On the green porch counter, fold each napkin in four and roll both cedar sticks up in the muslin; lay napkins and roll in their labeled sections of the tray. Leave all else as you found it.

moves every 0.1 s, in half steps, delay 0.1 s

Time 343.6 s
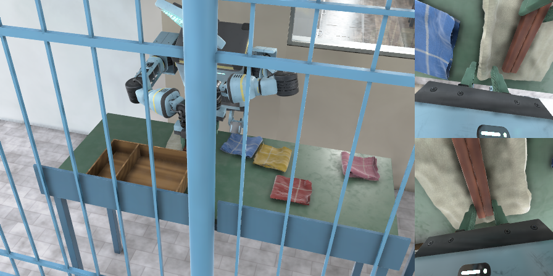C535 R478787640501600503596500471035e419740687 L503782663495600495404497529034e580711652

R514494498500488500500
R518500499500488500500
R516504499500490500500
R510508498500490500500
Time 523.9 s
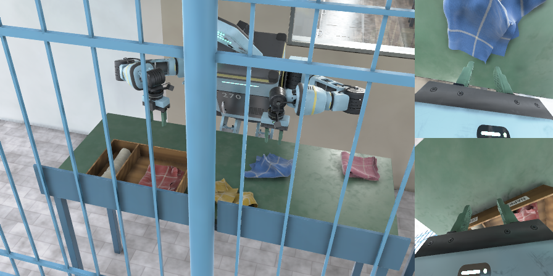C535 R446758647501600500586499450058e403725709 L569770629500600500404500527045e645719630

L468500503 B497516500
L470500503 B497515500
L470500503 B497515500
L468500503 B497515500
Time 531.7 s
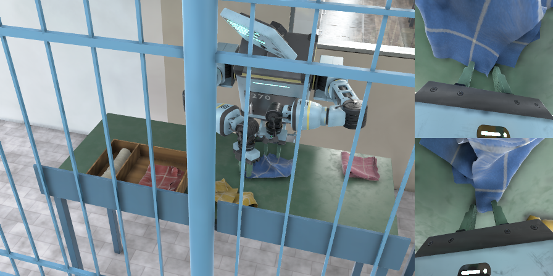C535 R539788599502600497559497420034e484735656 L569789629503600499404503527042e643726616

hold
hold
R500500500 L500502500
R500502500
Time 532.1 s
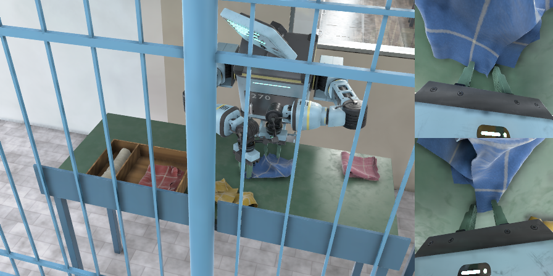C535 R539789599502600497560497420034e484736656 L569789629503600499404503527042e643726616

R500506500 L500504500
R500506500 L500506500
R500506500 L500506500
R500506500 L500504500
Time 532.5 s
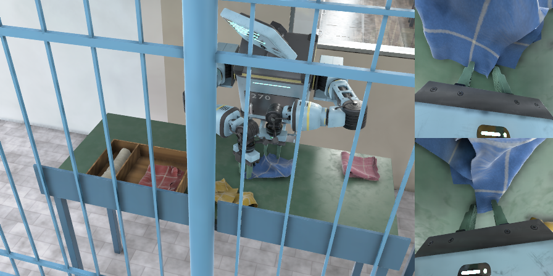C535 R539790599502600497559497420034e484736656 L569790629503600499404503527042e643726616

L500506500
hold
R500506500500500500497 L500506500500500500495
L502504500
R502508498502500500497 L504504499500500500493
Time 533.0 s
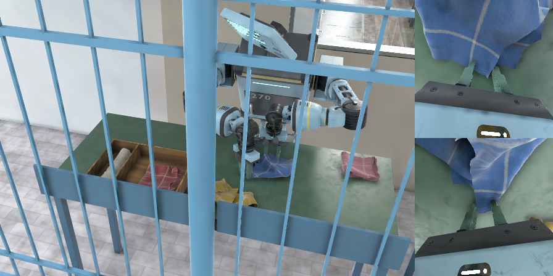C535 R539790599502600497559496420031e484736656 L569790629503600499404503527037e643727616

R501506496 L506504497
R502506498500500500497 L506506497502500500494
R502506498
R502506498500500500497 L504504499500500500497
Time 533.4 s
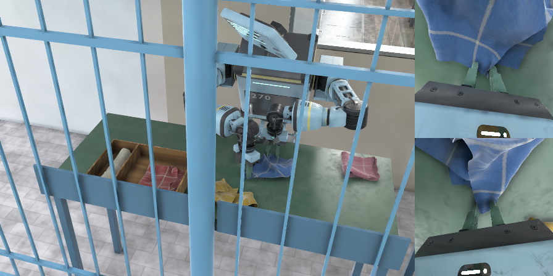C535 R539790598502600497560496420025e484736656 L570790629503600499404503527026e644727616

R501506496 L506504499
R501508496502500502497 L506506497500500500497
R501506496 L506506497
R502506498502500500497 L506504499502500500495
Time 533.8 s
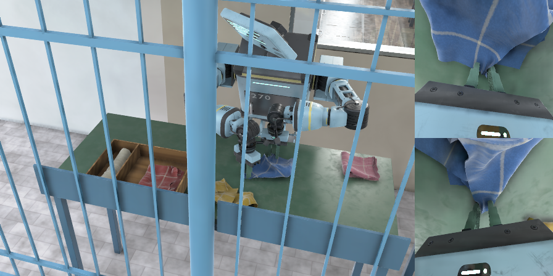C535 R540790598502600497560496420019e485736655 L571790629503600498404504527020e644727616

R502508498500500500500 L506504499
R502508498500500500497 L504506499500500500497
R502506498 L506506497
R501506496502500500494 L506506497502500500494
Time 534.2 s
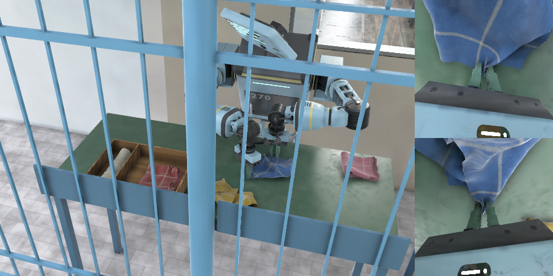C535 R540790597502600497560496420013e486736655 L572790628503600498404504527012e645727616

R505506493500500500494 L510504496502500500494
R505508493 L510504496
R503506495
L504506499
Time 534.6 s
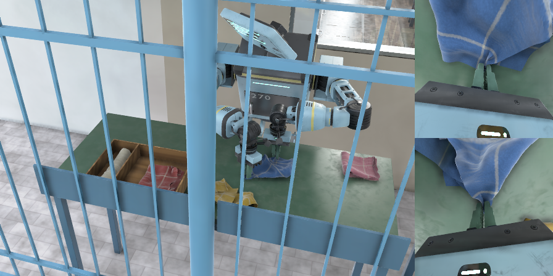C535 R541790596502600497560496420005e487736655 L573789628503600499404503527004e647727616

L502506500
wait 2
R500496498 L502496500
R500486498 L502484500
R500474500502500500495 L500474500500500500495
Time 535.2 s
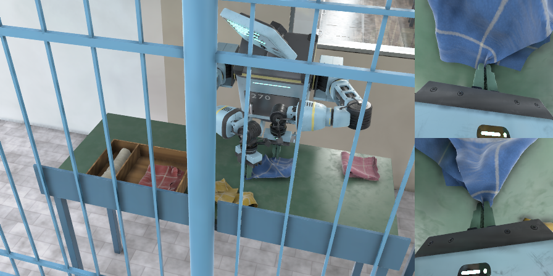C535 R541789596502600497560496420004e487736655 L574789628503600499404503527003e647727616

R500468500 L500468500
R500470500 L500470500
R500476500 L500476500
L500486500
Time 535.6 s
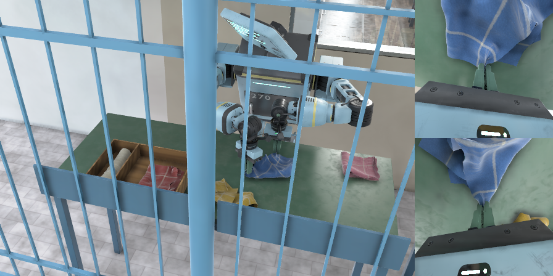C535 R541783596502600498560497420002e488733654 L574783628503600499404503527002e648724616

R500496500
hold
hold
R492482501500506500500 L506484497500508500500
R486466504500512500500 L514468496500518500500
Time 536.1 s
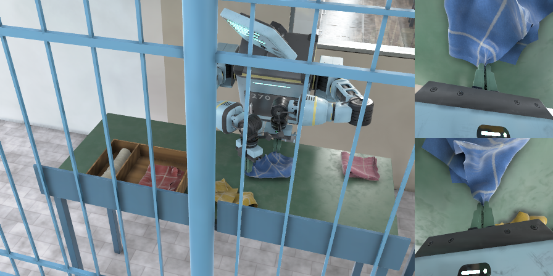C535 R541781596502600498559497420002e488732654 L574781628503600499404503527002e648723616

R483458509500514500500 L517460495500524500500
R485460510500512502500 L517458493498524500500
R483458509500514502500 L515458494498524500500
R483456511500516500500 L515456494500526500500
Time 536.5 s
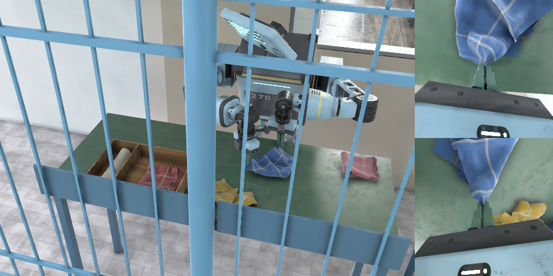C535 R538772597501600497551497414002e485729655 L577772627503600498410503543002e652719617

R482454513502516500500e483472509 L515456494500528500500e517478505
R482452513502516500500e485468510 L515454492500530500500e520472509
R482454515500518500500 L515452492498532500500e513478508
R482452517498520500500 L515452492498532498500e513484506
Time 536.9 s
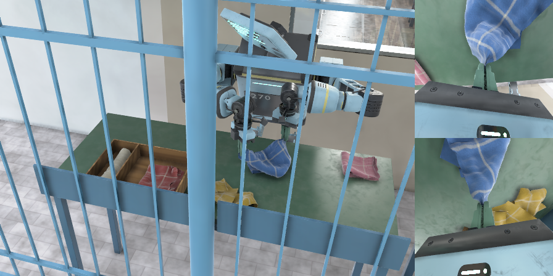C535 R533762600501600497540497408002e482723657 L581762625502600497421503562002e656714619

R483452519498520500500 L515452490498534498500e511484506
R481452523498520498500 L514452488496534499500e509478509
R484452527496520499500 L512454486496536499500
R482452529496522499500e471466525 L512452486495536497500
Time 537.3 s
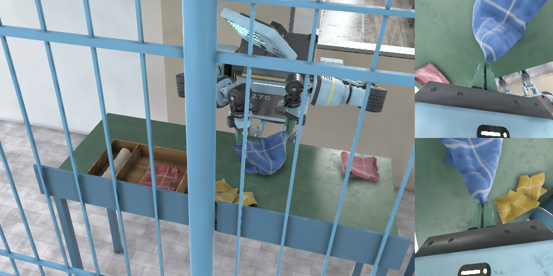C535 R530752605501600495526495404002e477718660 L584752623502600494440506580002e658711621

R485450531496522499500e474452528 L510452486495536497500
R487452532498522498500e478458526 L508452487496536499500e504476510
R489454534498522500500 L506454487498536498500e506466513
R489450532496522501500e484462525 L504452487496536499500e504466514
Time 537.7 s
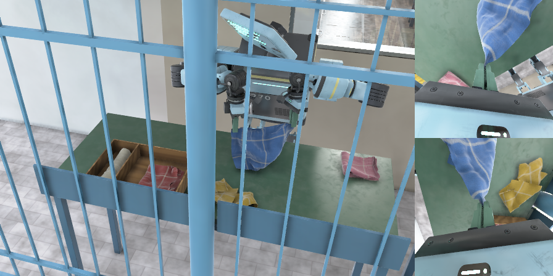C535 R526742611501600492509492401002e472710666 L586741620501600491464509593002e660706622

R491452532496520501500e488452528 L502454488496534499500
R493452531496518501500e488458528 L500454490496532499500
R495454531496518501500e491470522 L500454490495532497500
R497456531496518501500e493474519 L498456490494530499500
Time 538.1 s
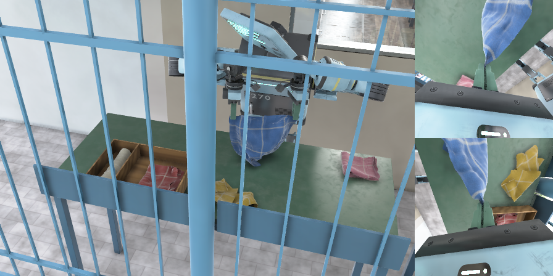C535 R524731618499599488495488401002e469701671 L586731618500599488488511599002e660701624

R496458529496516501500e495476519 L498458490496528499500
R498458529496514501500e497476519 L498460490496526499500e497478509
R498462529498514500500e497476517 L499462492496526499500e502470516
R500462528498514500500 L499462492496524501500e500472514
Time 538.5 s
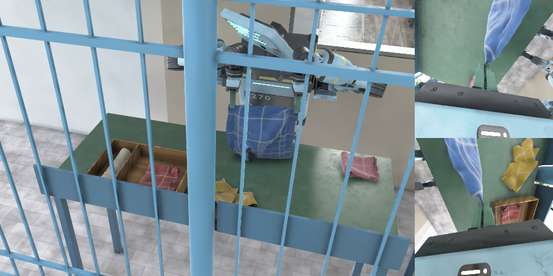C535 R524722625497599486483485403002e467696675 L586722616498599485509515598002e659697626

R500464528498514500500 L499464492496522501500
R500466524496512501500 L499466492496522499500
R500478514 L497480496498514498500
R499494506500502500500 L498494498
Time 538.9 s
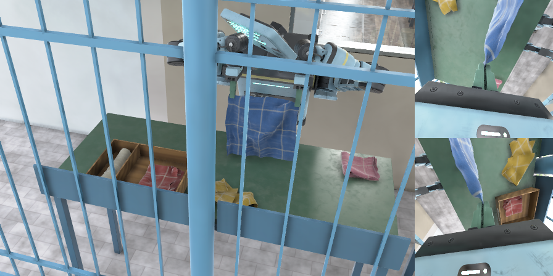C535 R524715630495599484474483405002e467691679 L586715614496599483525517595002e658693628

hold
hold
hold
hold
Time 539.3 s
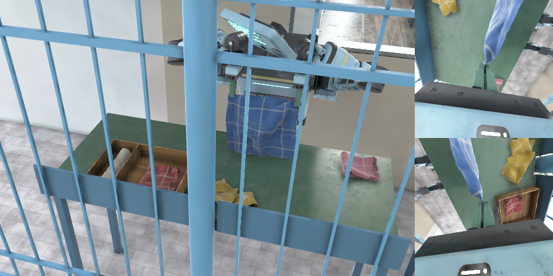C535 R524715631495599484474483405002e467690679 L586715614496599483526517595002e658693628

hold
hold
hold
hold
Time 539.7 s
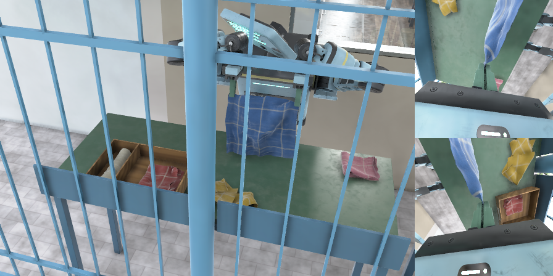C535 R524715631495599484474483405002e467691679 L586715614496599483526517595002e658693628

hold
hold
hold
hold
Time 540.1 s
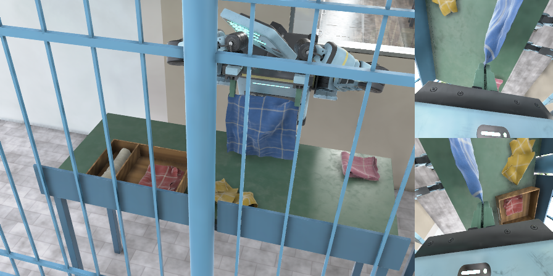C535 R524715631495599484474483405002e467691679 L586715614496599483526517595002e658693628

hold
hold
hold
hold
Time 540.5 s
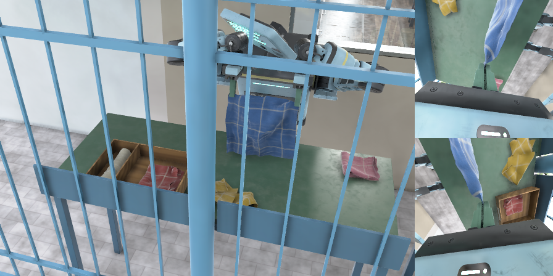C535 R524715631495599484474483405002e467691679 L586715614496599483526517595002e658693628

hold
hold
hold
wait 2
R504500515 L504500515
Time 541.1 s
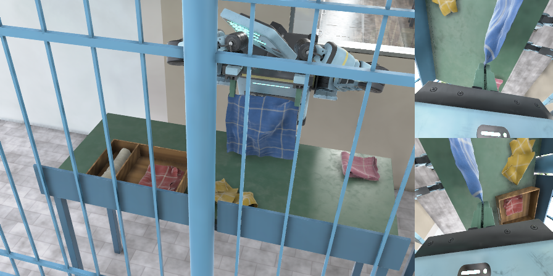C535 R524715631495599484474483405002e467691679 L586715614496599483526517595002e658693628

R509500529 L511502531
R510500535 L512502535
R507502533 L511502531
R507506529 L511504529
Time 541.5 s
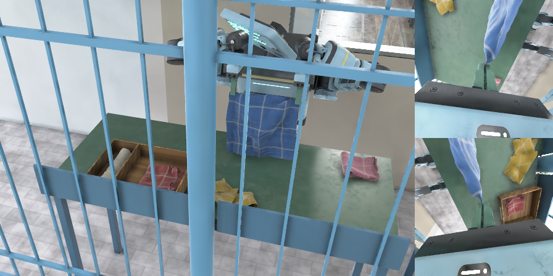C535 R525715636495599484474483405002e466690681 L587715619496598483526518595002e660693628

R506508525 L510508525
R506512525e491498509 L508512523
R504518524502500500500e489500510 L507518521502500500500
R502526516504500497500 L504526515504500499500
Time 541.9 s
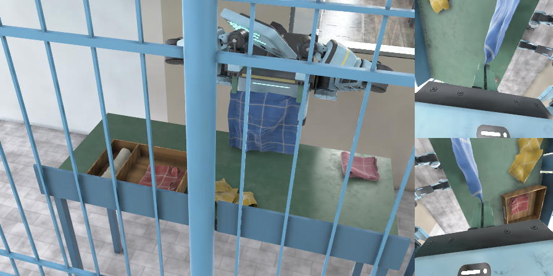C535 R526716642495599484474483405002e464690682 L589717625496598483526517595002e662693629

R501532506 L503532506504500499500
R496532488504500499500 L498532490504500499500
R492528475 L494528477e499512494
R491526469502500500500 L491526467502500500500
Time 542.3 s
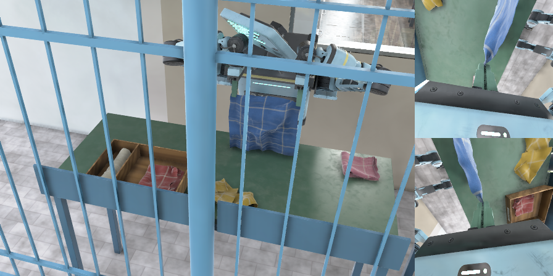C535 R526723643496599486474486405002e462693682 L590723626496599486526515595002e664696628

R491526467502500500500 L490526465502500500500
R490528465 L491528467502502500500
R490530465502500500500 L491530467502502500500
R489530467 L491530467502500500500
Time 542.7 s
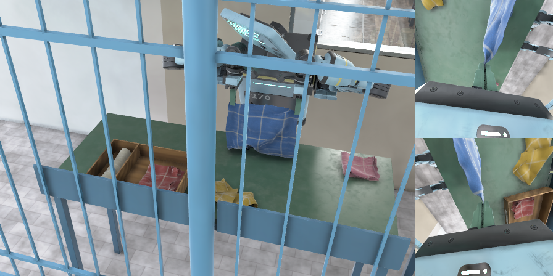C535 R524728636496599488474487404002e462697679 L588729619497599487526513596002e663699626

R489530467502500500500 L490530465502500500500
R491530467e504512489 L488530465502500500500
R490532465502502500500e503512491 L490532465
R488532463 L490532465502500500500
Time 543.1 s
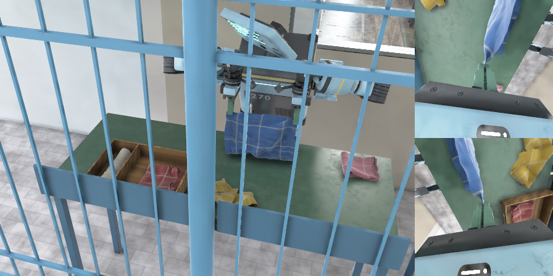C535 R522735628496599490474489404002e463701677 L586735611497599489526511596002e661704623

R488532461 L490532463e491512493
R488532459502500500500 L487530457
R487532457 L487532455500500498500
R487532455 L487534455
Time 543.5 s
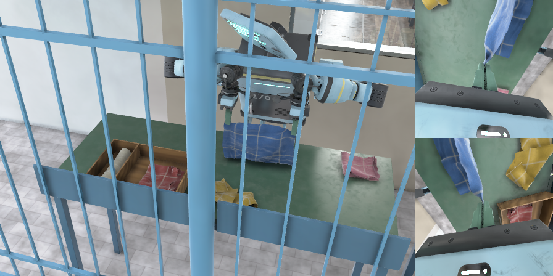C535 R520742620497600491473491404002e464705674 L584742603497600491526510596002e658707622

R487532457 L490532459500500500500
R488532465 L490532465
R491532471500500500500 L491532471500500500500
R495534481 L495534481502500500500
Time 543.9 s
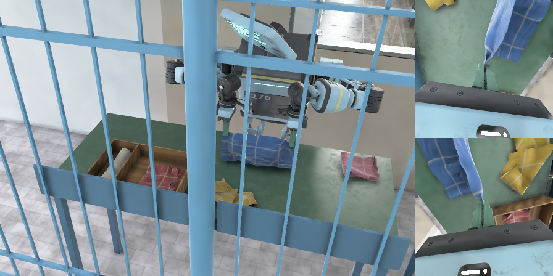C535 R517749611497600492473491404002e466709670 L581749594498600491526509596002e655711620

R496536488 L496536488
R497540496e496514499 L499540496
R500542500e494514501 L500540500
R501540506e494514501 L501538504
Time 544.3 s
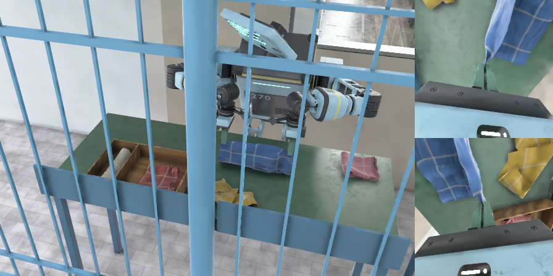C535 R516757608497600492473491404002e466713669 L580757591498600492526508596002e654715618

R502536510502500500500 L504536510e510510500
R505528517 L505530517
R508526523 L506526525
R508526527 L509526529
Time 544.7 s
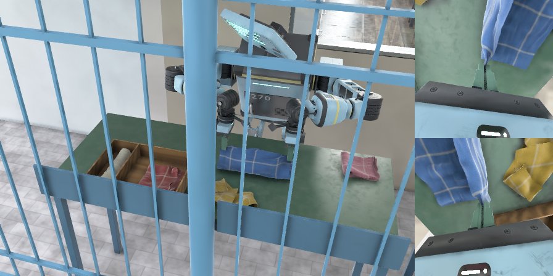C535 R517765610497600492473492404002e464716669 L581765593498600492526509596002e656718618

R508526527 L508524527
R508524527 L508524525
R506522525 L506522523
R506520523 L506520523
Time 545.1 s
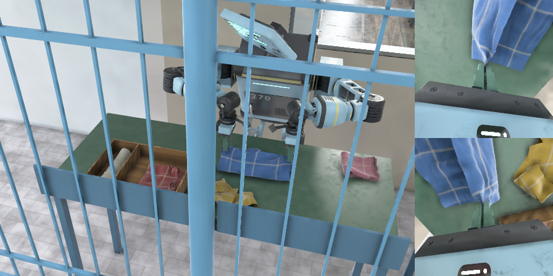C535 R519770616497600492473492404002e462718671 L583770599498600492526509596002e659721619

R505520521 L506520523
R508518523 L508520523
R507516521 L507516521
R504510514 L504510514
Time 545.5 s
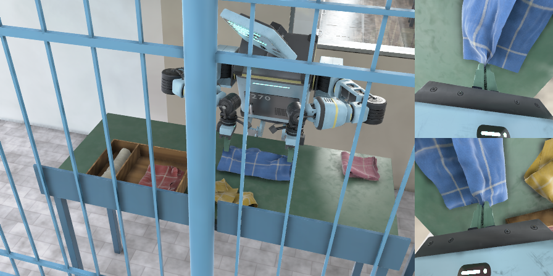C535 R520774621497600492473492404002e460721672 L584775604498600492526509596002e661723619

hold
hold
hold
hold
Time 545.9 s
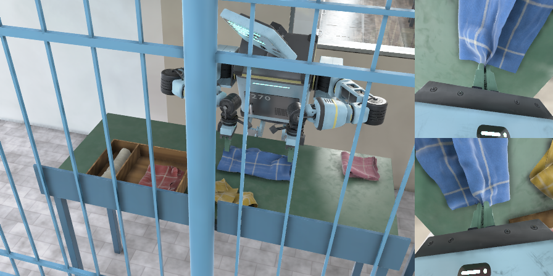C535 R520776623497600492473492404002e459721673 L584776605498600492526508596002e662723619

R503506508 L504504510
R507512517502500498500 L507510517502500500500
R508514523504500497500 L510516523504500499500
R510514525504500499500 L510516525506500499500
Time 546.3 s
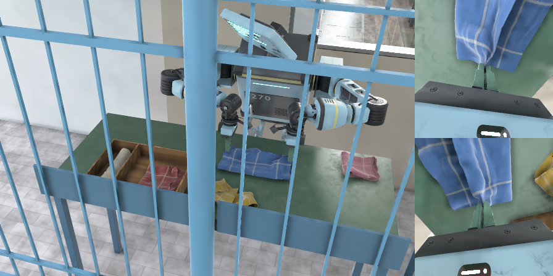C535 R521777625498600493473493404002e459722673 L585777608498600493526508596002e663724619

R510518527504500499500e498502502 L510518527e509502503
R511520529506500499500 L511518529504500499500
R509520531506500499500 L509518531506500499500
R509520531506500497500 L509520531506500497500
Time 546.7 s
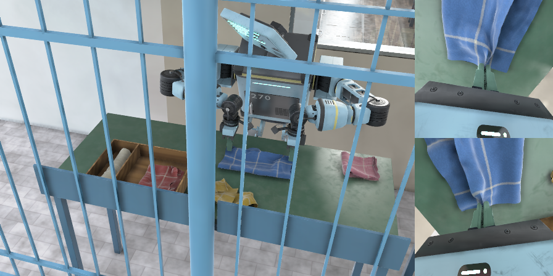C535 R523781631498600497473496404002e458723673 L587781614499600496526504597002e665725620

R509518529 L509518529504502497500
R508516527504500499500 L508516525504500499500
R508514523504500499500 L506514523504500499500
R507512519504500499500 L505512519504500499500
